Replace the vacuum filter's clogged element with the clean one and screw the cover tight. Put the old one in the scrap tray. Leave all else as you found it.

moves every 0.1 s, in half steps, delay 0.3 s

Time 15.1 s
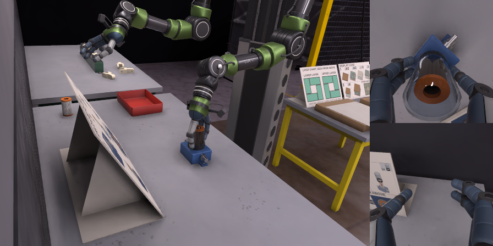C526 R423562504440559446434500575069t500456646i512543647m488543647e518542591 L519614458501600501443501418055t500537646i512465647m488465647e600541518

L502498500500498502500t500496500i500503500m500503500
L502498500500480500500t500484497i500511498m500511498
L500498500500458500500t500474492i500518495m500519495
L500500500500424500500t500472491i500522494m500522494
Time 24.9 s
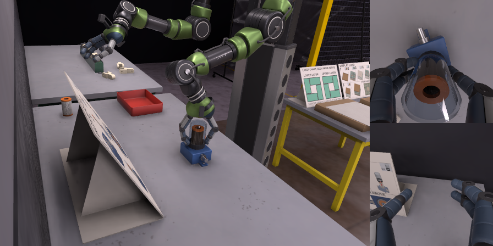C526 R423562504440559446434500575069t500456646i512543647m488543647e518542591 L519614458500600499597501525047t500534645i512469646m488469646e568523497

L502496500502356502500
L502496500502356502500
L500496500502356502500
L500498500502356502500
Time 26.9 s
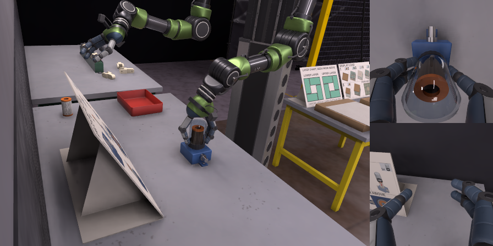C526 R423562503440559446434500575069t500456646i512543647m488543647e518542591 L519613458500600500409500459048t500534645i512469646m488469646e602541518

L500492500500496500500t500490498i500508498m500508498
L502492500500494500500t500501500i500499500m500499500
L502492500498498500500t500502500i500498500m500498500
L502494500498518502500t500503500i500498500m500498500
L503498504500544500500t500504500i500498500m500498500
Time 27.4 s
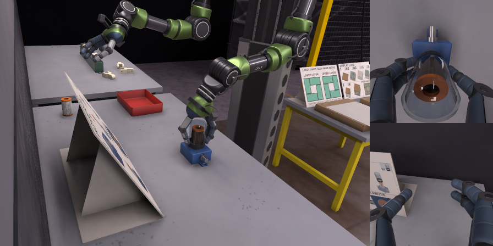C526 R423562504440559446434500575069t500456646i512543647m488543647e518542591 L519613458500600500409500458050t500534645i512467646m488467647e602541518

L504502501500578500500i500495500m500496500
L502502502500606500500t500503501m500496500
L500500500500626500500i500497500
L500500502500638502500
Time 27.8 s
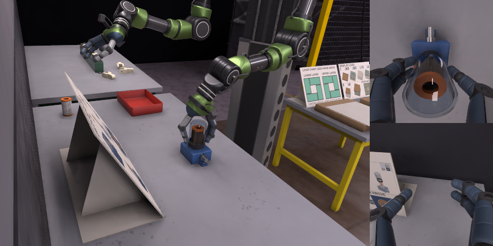C526 R423562504440559446434500575069t500456646i512543647m488543647e518542591 L519612458500600500403500475057t500538645i512464647m488464647e601541517

L500498500502642502500
L500498502502644502500
L500496500502644502500
L500498502502644502500
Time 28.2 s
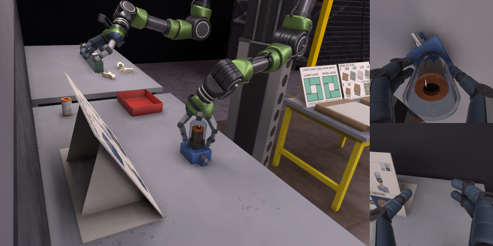C526 R423562503440559446434500575069t500456646i512543647m488543647e518542591 L519613458501600499407501535062t500540646i512461647m488461647e596539509

L500498502502644500500
L501498504502644498500
L503496504502644498500
L503496504502644498500
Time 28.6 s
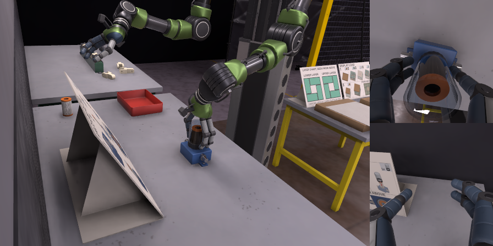C526 R423562504440559446434500575069t500456646i512543647m488543647e518542591 L519613457499600499459501591062t500540646i512461647m488461647e585532499

L503498504502644498500
L503498504499646496500
L505498503499646496500
L505496503499644496500
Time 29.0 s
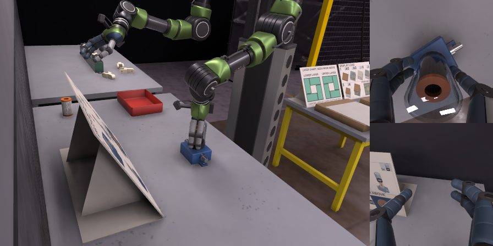C526 R423562504440559446434500575069t500456646i512543647m488543647e518542591 L518613457498600499545501589062t500540646i512461647m488461647e573524493

L503498504500644498500
L503498504500644498500
L505498503498644498500
L505498503498644498500
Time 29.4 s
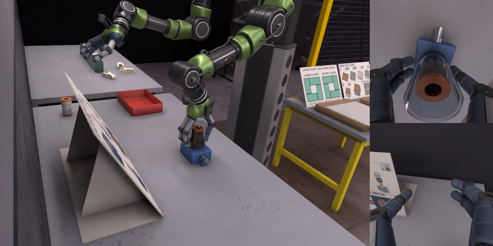C526 R423562504440559446434500575069t500456646i512543647m488543647e518542591 L518613457499600500595501530062t500540646i512461647m488461647e569523497

L505500503498644498500
L504500501498644498500
L504500501498644500500
L506498501498646500500
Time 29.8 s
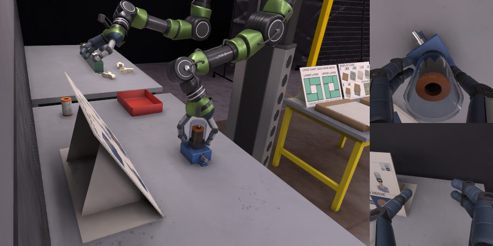C526 R423562504440559446434500575069t500456646i512543647m488543647e518542591 L518613458499600501593501463062t500540646i512461647m488461647e575530506

L504498501496646501500
L504498499496644503500
L504498499496642503500
L502498500499638504500t500497500i500503500m500503500
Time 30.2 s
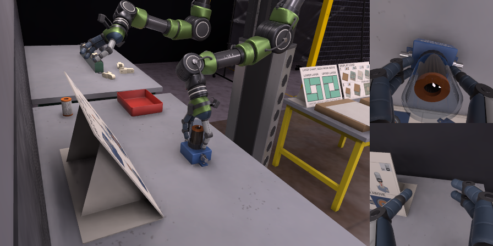C526 R423562504440559446434500575069t500456646i512543647m488543647e518542591 L519614458500600502538502408062t500540646i512461647m488461647e588537514

L502498498497622505500t500495500i500505500m500505500
L500498498497600505500t500495500
L500498498497566505500t500499500i500505500m500505500
L502498500499534504500t500501500i500505500m500505500
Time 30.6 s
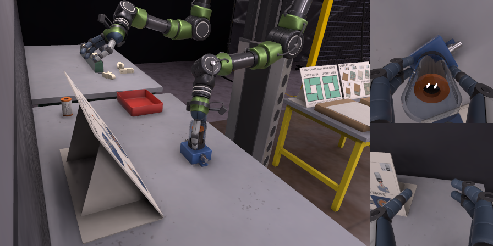C526 R423562504440559446434500575069t500456646i512543647m488543647e518542591 L519614458502600501462502407059t500539646i512462647m488462647e598541518

L502498500500510502500i500505500m500505500
L502498500500498502500t500496499i500502499m500502499
L500498498500480500500t500484497i500510498m500510498
L500498498500458500500t500474492i500518495m500518495
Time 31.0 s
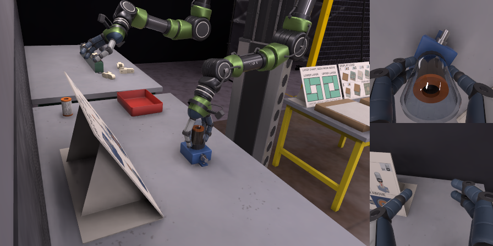C526 R423562504440559446434500575069t500456646i512543647m488543647e518542591 L519614458500600500432500426053t500537646i512467647m488467647e601541519

L500498500500424500500t500472491i500522494m500523494
L502498502500394500500i500523494
L502498502500372500500t500473491i500524493m500524493
L502498502498362500500
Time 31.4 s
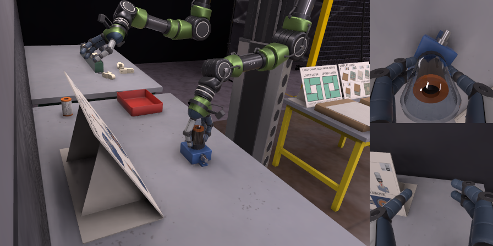C526 R423562504440559446434500575069t500456646i512543647m488543647e518542591 L519614458500600500442500418048t500533645i512468646m488468647e599541518

L500496502498358500500
L500496502498356498500
L500496500498356498500
L500496500500356498500
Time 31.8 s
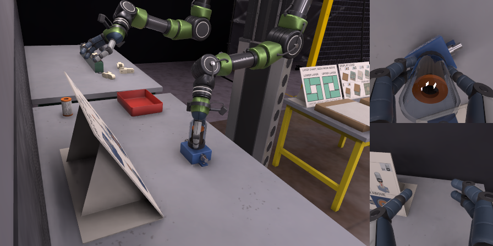C526 R423562504440559446434500575069t500456646i512543647m488543647e518542591 L519614458499600501515501401047t500533645i512468646m488469646e591538515

L500496500500356498500
L500496500502356498500
L500496500502356498500
L500496500502356498500
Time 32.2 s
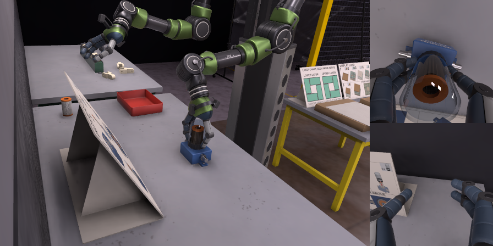C526 R423562504440559446434500575069t500456646i512543647m488543647e518542591 L519614458499600500575501433047t500533645i512468646m488469646e578532508

L500496500502356498500
L502496500502356500500i500522494m500522494
L502496500502356500500
L502496500502358502500
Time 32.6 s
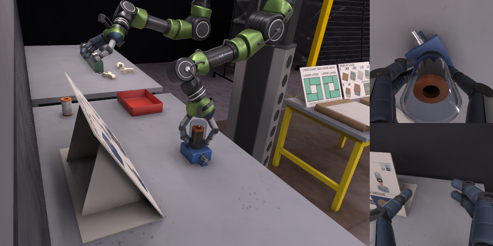C526 R423562504440559446434500575069t500456646i512543647m488543647e518542591 L519614458499600499599501515048t500534645i512469646m488469646e569524499

L502496500502356502500
L500496500502356502500
L500496500502356502500
L500496500502356502500
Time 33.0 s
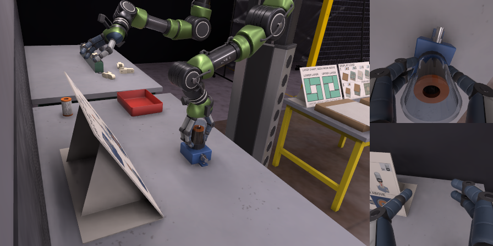C526 R423562504440559446434500575069t500456646i512543647m488543647e518542591 L519614458500600499567501574048t500534645i512469646m488469646e571523493

L500496500503356504500
L500496500501356504500
L500496500501356504500
L502496500501356504500
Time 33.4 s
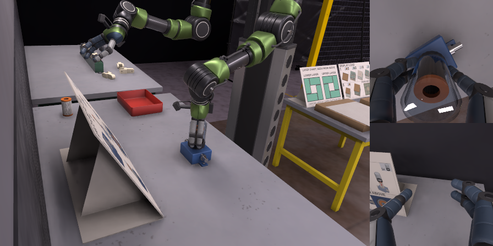C526 R423562504440559446434500575069t500456646i512543647m488543647e518542591 L519614458501600499486501599048t500534645i512469646m488469646e581530496

L502496500501356504500
L500496500500356502500
L500494500498356502500
L500492500498358502500
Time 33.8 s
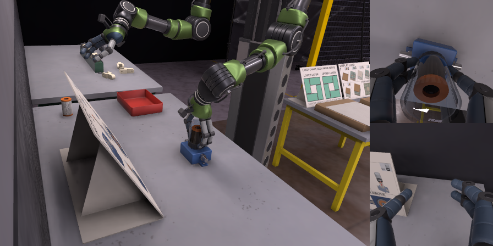C526 R423562504440559446434500575069t500456646i512543647m488543647e518542591 L519614458501600500420501560048t500534645i512469646m488469646e593537506

L500492500497374505500
L500490500497398505500
L500492500497432505500
hold
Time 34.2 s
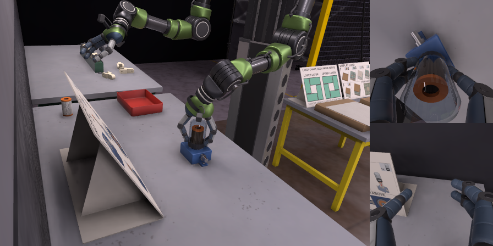C526 R423562504440559446434500575069t500456646i512543647m488543647e518542591 L519613458502600501401502488048t500534644i512469646m488469646e600541515

L498496502498484502500
L500498502
hold
hold
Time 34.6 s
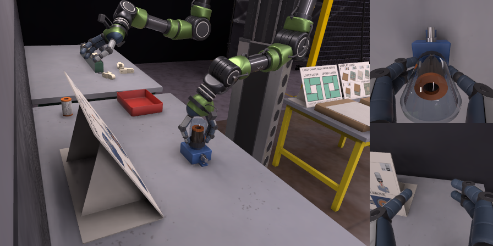C526 R423562504440559446434500575069t500456646i512543647m488543647e518542591 L519612458500600500408500460048t500534644i512469646m488469646e602541518

R514502498500498500500t500501500i500498500m500498500 L502492502
R527506492502494500500t500504500i500497500m500497500 L504482501
R552514484502488500500t500501500i500499500m500499500 L504464501
R575520475504484499500t500507499i500495499m500495499 L504444501
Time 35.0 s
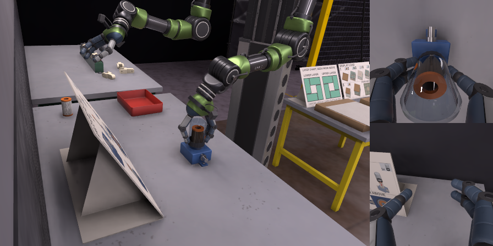C526 R423562504440559446434500575069t500456646i512543647m488543647e518542591 L519612458500600500409499459048t500534644i512469646m488469646e602541518

R598528467504478497500t500499500i500500499m500500499 L502420500
R614534461504474497500i500501500m500501500 L502406500
R623536459506472497500 L504402497
R627540457506472497500 L507408493
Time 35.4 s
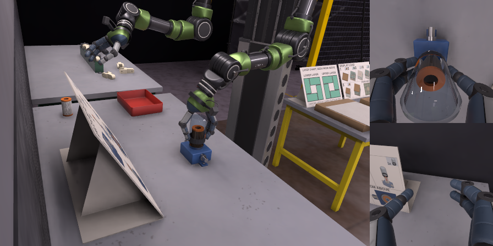C526 R431564501443560444429499571061t500461645i512539646m488539646e522543593 L519606458500600499409499459048t500534644i512469646m488469646e603542519

R627538457506470497500 L517428475
R627540457506470497500 L530450455
R627538457506470497500 L548472428
R627540457506470497500 L563486406
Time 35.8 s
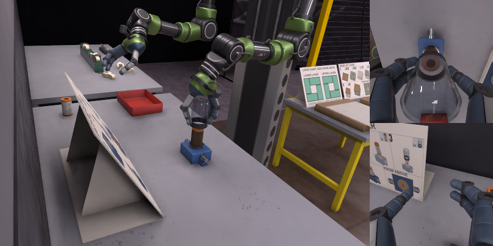C526 R450570494453562438420499560066t500458646i512541647m488541647e528543596 L519592457499600499409499459048t500534644i512469646m488469646e603542518

R627538455506470497500 L572494388
R627538455505470495500 L575496382
R627538457505470495500 L575498382
R627538457503470495500 L571498390
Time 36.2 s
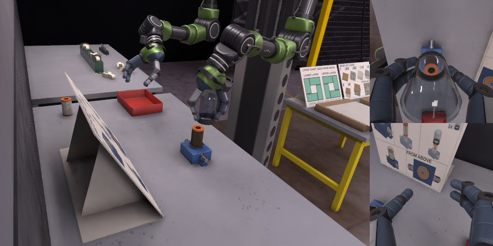C526 R470577486464565433411498546066t500458646i512541647m488541647e530543598 L527587445500600500409499459048t500534644i512469646m488469646e602541514

R627540457504470497500 L560498410
R627538457506470497500 L547496432
R625538457506472497500 L528496459500500498500
R619536460506472497500 L515498480
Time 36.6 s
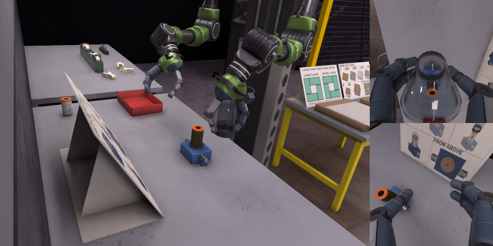C526 R490583478476568430405498531066t500458646i512541647m488541647e530543598 L538587427499600500409499459048t500534644i512469646m488469646e602539505

R604532464504476497500
R585526473504480497500
R558516481502486498500
R533508491
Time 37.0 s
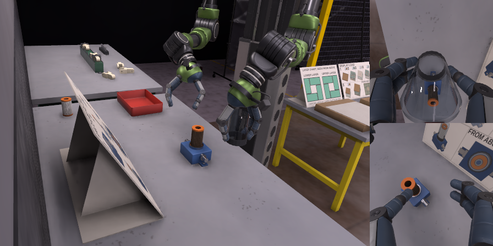C526 R510590471487570430401499516066t500458646i512541647m488541647e529543594 L542587420500600500409500459048t500534644i512469646m488469646e601538502

R516502498
R506500501500498498500
hold
hold
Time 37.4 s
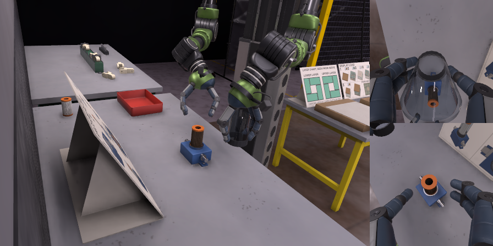C526 R520593468493571430400499509066t500458646i512541647m488541647e529543592 L543587419500600500409500459048t500534644i512469646m488469646e601538502

hold
hold
hold
L499496504
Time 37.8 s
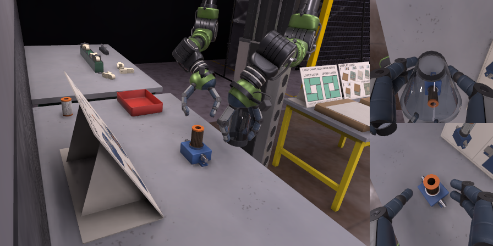C526 R520593468494571430400500508066t500458646i512541647m488541647e529543591 L543587419500600500409500459048t500534644i512469646m488469646e601538502

R498498502
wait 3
R502506500t500504500i500496500m500496500
R501516494t500505500i500495500m500495500
R502530486t500505500i500495500m500495500
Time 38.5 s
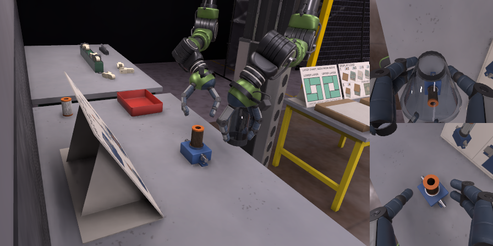C526 R520593468494571430400500508066t500458646i512541647m488541647e529543591 L542587420500600500409500459048t500534644i512469646m488469646e601538502

R501542478
R500552474t500512498i500491499m500491499
R500552472t500504500i500497500m500497500
R500542474t500499500i500500501m500500501
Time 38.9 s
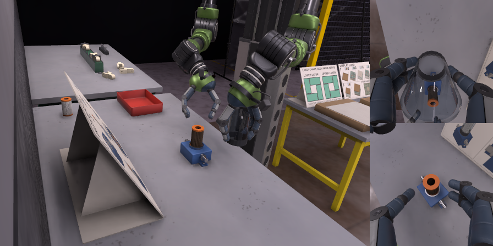C526 R520597466494571430400500508057t500463646i512537647m488537647e528543589 L542587420500600500409500459048t500534644i512469646m488469646e601538502

R499530480i500503501m500503501
R501518490i500502500m500502500
R499508496t500505500i500495499m500495499
R500504498t500505500
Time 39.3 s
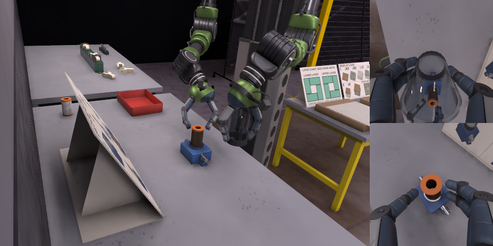C526 R520603461494571430400500508050t500466645i512534647m488534647e527542583 L542587420500600500409500459048t500534644i512469646m488469646e601538502

Rt500505500i500495500m500495500
Rt500505500i500495500m500495500
Rt500505500i500496500m500496500
Rt500505500i500495500m500495500
